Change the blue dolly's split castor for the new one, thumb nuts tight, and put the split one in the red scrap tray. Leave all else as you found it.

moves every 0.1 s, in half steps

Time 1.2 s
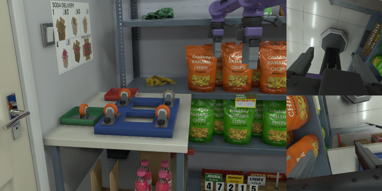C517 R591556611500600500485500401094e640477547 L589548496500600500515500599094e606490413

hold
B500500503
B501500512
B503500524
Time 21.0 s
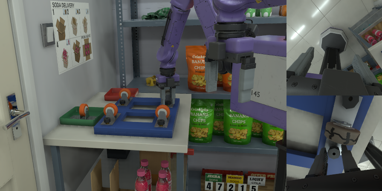C517 R524600556500600500599500515034e545475514 L545548409499600500453500588094e607490353

R500500498500634500500
R500500498500636500500e457522454
R500498500500636500500
R500500500500634500500e459526456
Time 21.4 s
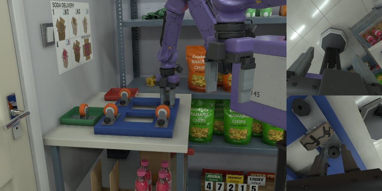C517 R524600556500600500577500437034e537479506 L545548409500600500453500588094e607490353

R500500500500634500500
R500500500500636500500e463526465
R500500500500636502500
R500500500500636502500e471526471
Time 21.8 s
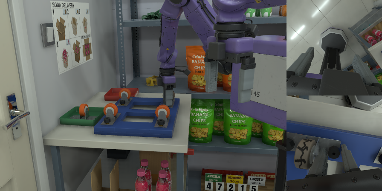C517 R524600556500600501505501400034e531483499 L544548409499600500453500588094e607490353

R500500500498636502500
R500500500498636500500e474526475
R500500500500634500500
R500500500500634500500e479522478
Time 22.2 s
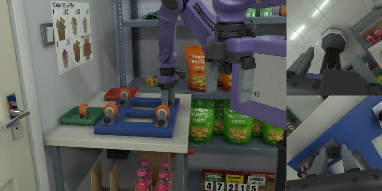C517 R524600556500600500429500430034e526488495 L545548409500600500453500588094e607490353

R500500500500636500500
R500500500500636500500e484520485
R500500500500636500500
R500500500500636500500e488518486
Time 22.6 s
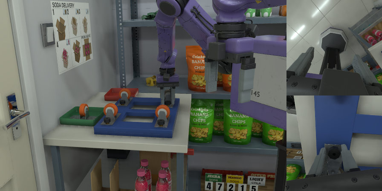C517 R524600556500600500400500505034e524491492 L545548409500600500453500588094e607490353

R500498500500636502500
R500498500500636502500e488516490
R502500500500636500500
R502500500500636500500e490514490
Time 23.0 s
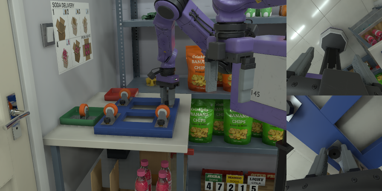C517 R524600556500600500437500578034e522493490 L545548409499600500453500588094e607490353

R500500500500636500500
R500500500500636500500e493512491
R500500500500636500500
R500500500500636500500e493510493
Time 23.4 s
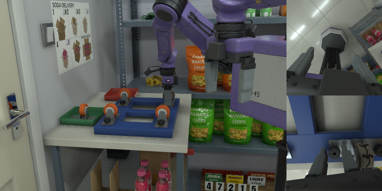C517 R524600556500600500516500599034e521495488 L545548409500600500453500588094e607490353

R500500500500636500500
R500500500500636500500e495510493
R500500500500628500500
R500500500500588500500
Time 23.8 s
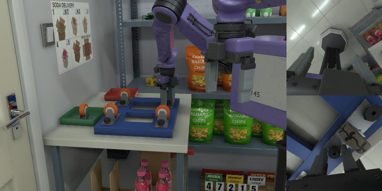C517 R524600556500600500584500555034e520497488 L545548409500600500453500588094e607490353

R500500498500544500500
hold
R500500500500502500466
hold
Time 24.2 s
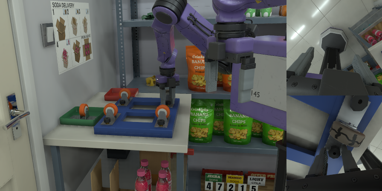C517 R524600556500600500593500538034e520497487 L545548409500600500453500588094e607490353

hold
hold
R500500500500492500500
R500498500500454500500e498502498
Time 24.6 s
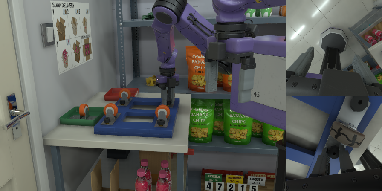C517 R524600556500600500592500540025e520497488 L545548409500600500453500588094e607490353

R500498500500408500500
R500498500500376500500e502496502
R500498500500366500500
R500498500500364500500e504494503
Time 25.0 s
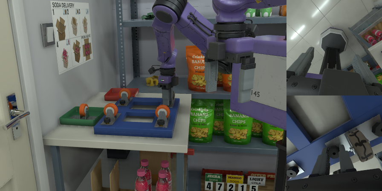C517 R524600556500600500541500591025e520496488 L545548409500600500453500588094e607490353

R500498500500364500500
R498498500500364500500e506494503
R498498500500364500500
R498498498500364500500e507490505
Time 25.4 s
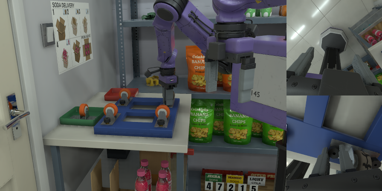C517 R524600556500600500460500592025e521494489 L545548409500600500453500588094e607490353

R498498498500364500500e507490507
R498498498500364500500
R500498498500364500500e510488510
R500498498500364500500
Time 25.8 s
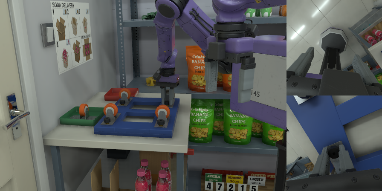C517 R524600556500600500405500532025e523492491 L545548409500600500453500588094e607490353

R500498498500364500500e512486510
R500498498498364500500
R500498498498364500500e512484514
R500498498500364500500
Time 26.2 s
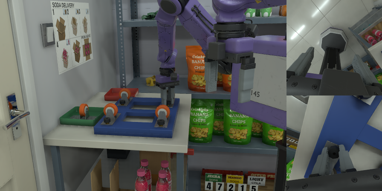C517 R524600556500600500413500451025e525489493 L544548409500600500453500588094e607490353

R500498498500364500500e517482517
R500498498500364500500
R500498498498364500500e521480520
R502498498500364500500
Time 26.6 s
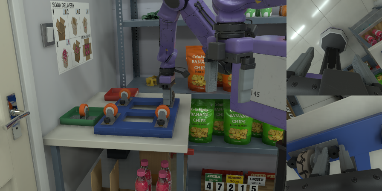C517 R524600556500600500478500402025e528486497 L544548409500600500453500588094e607490353

R502498498500364500500e524478524
R502498498500364500500
R502498498500364500500
R502498498500364500500e533476534
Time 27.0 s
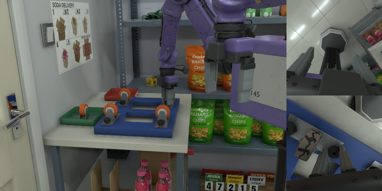C517 R524600556500600500558500419025e533481502 L544548409500600500453500588094e607490353

R502498498500364500500
R502498500500364500500
R502498500500364500500e540480541
R500498500500364500500
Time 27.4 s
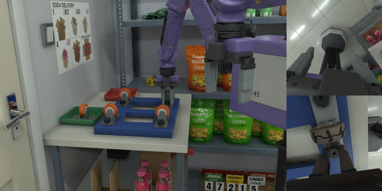C517 R524600556500600500599500489025e540477509 L544548409500600500453500588094e607490353

R500498500500372500500
R500498500500412500500
R500498500500456500500
hold
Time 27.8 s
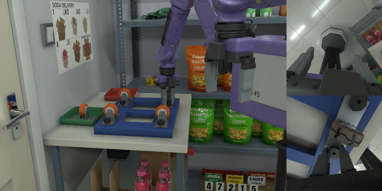C517 R524600556500600500593500538025e546475515 L545548409500600500453500588094e607490353

hold
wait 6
R500498500500500500510
R500498500500500500509
hold
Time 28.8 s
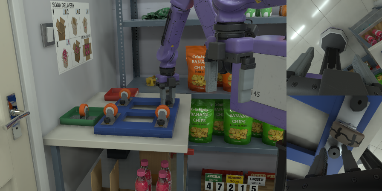C517 R524599556500600500593500538034e546475515 L544548409500600500453500588094e607490353

hold
R500500500500524500500
R500500500500570500500e475510471
R500500500500610500500
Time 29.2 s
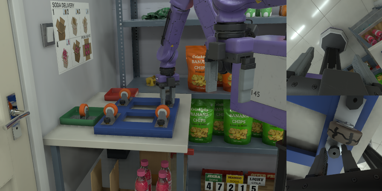C517 R524599556500600500597500523034e544475513 L545548409500600500453500588094e607490353

R500498498500630500500
R500498498500634500500e457522454
R500500500500636500500
R500500500500636500500
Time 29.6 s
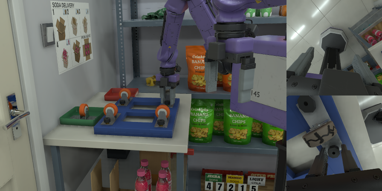C517 R524599556500600500584500445034e537479505 L545548409499600500453500588094e607490353

R500500500500636500500e462526463
R500500500500634500500
R500500500500634500500e467528468
R500500500500636500500
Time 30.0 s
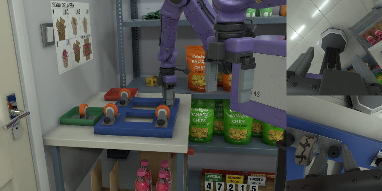C517 R524599556500600500516500401034e531483498 L544548409500600500453500588094e607490353

R502500500498636500500e474526473
R500500500500636502500
R500500500500636502500e479524480
R500500500500636500500
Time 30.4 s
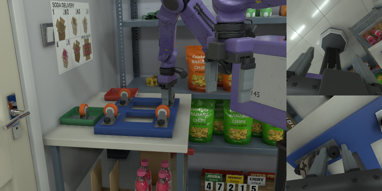C517 R524599556500600500437500423034e527488494 L544548409500600500453500588094e607490353

R500500500498636500500e480520484
R500500500500634500500
R500500500500636500500e486518485
R500500500500636500500
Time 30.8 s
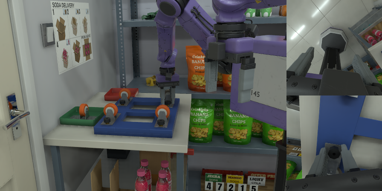C517 R524599556500600500400500495034e524491491 L544548409500600500453500588094e607490353

R500498500500636500500e488516490
R500498500500636500500
R500500500500636500500e492514490
R500500500500636502500
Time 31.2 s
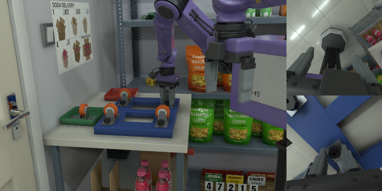C517 R524599556500600500430500571034e522493489 L544548409500600500453500588094e607490353

R502500500500636500500e492514490
R502500500500636500500
R500500500500636500500e491512492
R500500500500636500500
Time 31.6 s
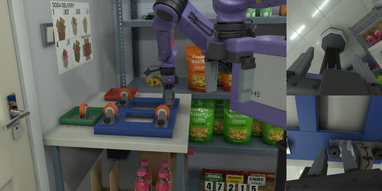C517 R524599556500600500506500600034e521495488 L545548409499600500453500588094e607490353

R500500500500636500500e495510493
R500500500500636500500
R500500500500636500500e495510493
R500500500500610500500
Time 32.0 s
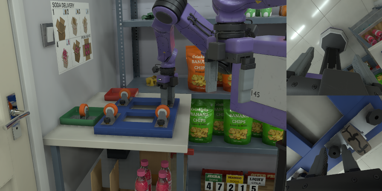C517 R524599556500600500578500563034e520497487 L545548409500600500453500588094e607490353

R500500500500566500500
hold
hold
R500500500500500500466
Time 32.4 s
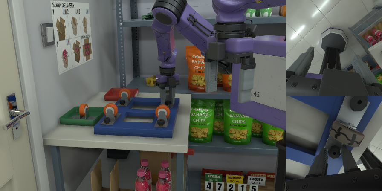C517 R524599556500600500593500537034e520497487 L544548409500600500453500588094e607490353

hold
hold
hold
R500500500500474500500
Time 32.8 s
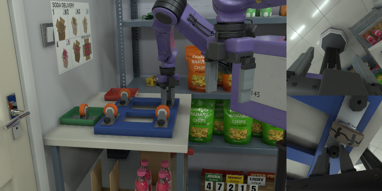C517 R524599556500600500593500538025e520497487 L545548409500600500453500588094e607490353

R500500500500432500500e498500498
R500498500500392500500
R500500500500372500500e502496500
R500500500500366500500
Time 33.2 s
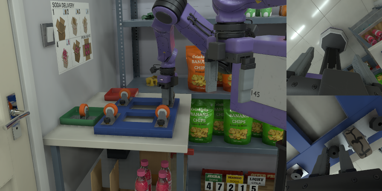C517 R524599556500600500552500586025e520496487 L545548409500600500453500588094e607490353

R500500500500366500500e504494503
R500498500500366500500
R500498498500366500500e506492503
R500498498500366500500
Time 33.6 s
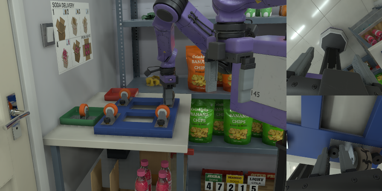C517 R524599556500600500472500596025e521495488 L544548409500600500453500588094e607490353

R500500498500366500500e505490505
R500500498500366500500
R500500498500366500500e507490505
R500498498500366502500
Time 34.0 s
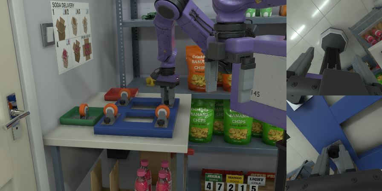C517 R524599556500600500411500545025e522493490 L545548409500600500453500588094e607490353

R500498498500368502500e509488508
R500498498500368500500
R500500498500366500500e510486510
R500500498500366500500
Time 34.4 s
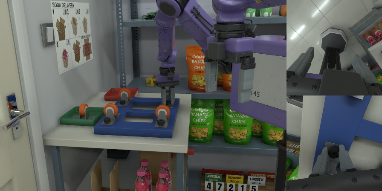C517 R524599556500600500406500465025e524491491 L544548409500600500453500588094e607490353

R500498498500366500500e516482515
R500498498498366500500
R500498498498366500500e517480517
R500498498500366500500
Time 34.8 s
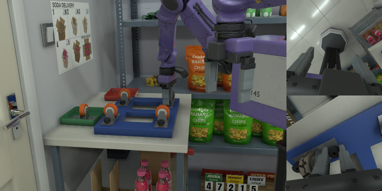C517 R524599556500600500462500408025e527487495 L544548409500600500453500588094e607490353

R500500498500366500500e521480520
R500500498500366500500
R502498498500366500500
R502498498500366500500e529476529
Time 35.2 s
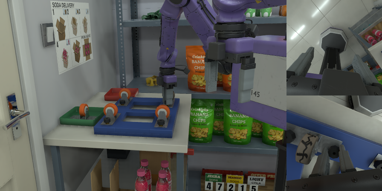C517 R524599556500600500542500409025e531483499 L544548409500600500453500588094e607490353

R502498498500366500500
R502498498500366500500
R500498498500366500500e536476539
R500498500500366500500
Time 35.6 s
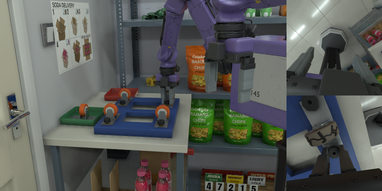C517 R524599556500600500595500469025e537478505 L544548409500600500453500588094e607490353

R500498500500366500500
R500498500500392500500e535486532
R500500500500436500500
hold
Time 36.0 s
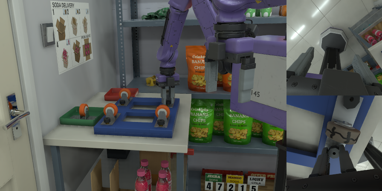C517 R524599556500600500596500527025e543476511 L545548409500600500453500588094e607490353

R500500500500494500500
hold
hold
R500500500500500500510
R500500500500500500509
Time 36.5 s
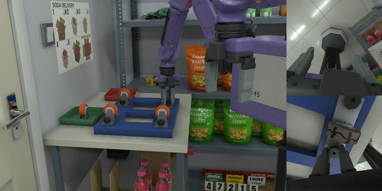C517 R524599556500600500596500528027e543476511 L545548409500600500453500588094e607490353

hold
hold
R500498500500524500500
R500498500500566500500
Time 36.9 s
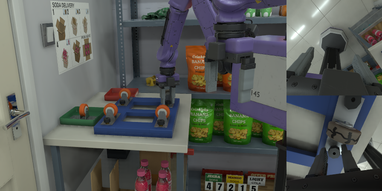C517 R524599556500600500597500525034e543476511 L545548409500600500453500588094e607490353

R500500500500604500500e466516464
R500500498500622500500
R500500498500626500500
R500500500500626500500e462524463
